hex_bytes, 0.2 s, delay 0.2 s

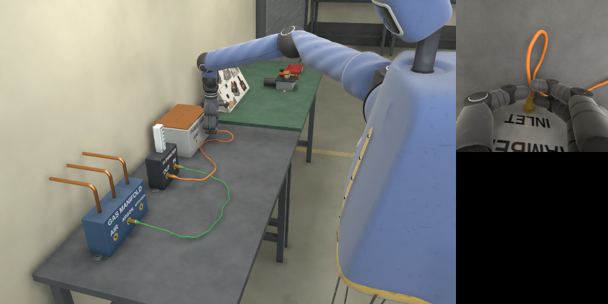R -101 851 1786, 0 100 0, -21 0 -98, 0, tips 0 -14 159, 15 5 160, -15 12 161. Base. Camera 900, -2 48 88, 100 3 0

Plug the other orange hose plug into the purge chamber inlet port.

800800800800800800FFF800800800800800800800800800800800800
